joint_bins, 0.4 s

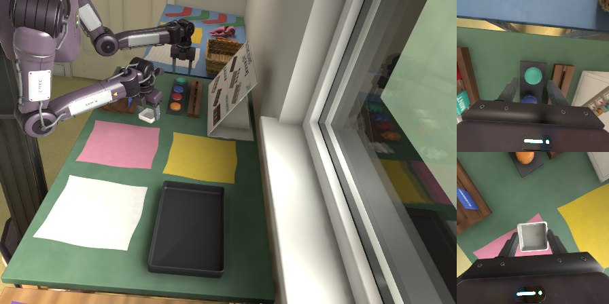R joints -13 -1 -27 116 -25 -91 0, 356 4 87, 16 19 -97, 77 -63 0, 59. L joints 22 8 14 75 20 -98 -140, 539 394 69, 0 -1 -100, 97 -25 1, 61. Torso joints 795. Base. Camera 246 -1150 846, 29 74 -61, 96 -25 16

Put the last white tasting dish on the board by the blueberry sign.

142 136 77 118 130 128 150 129 128 128 128 128 128 128 128 142 128 128 128 128
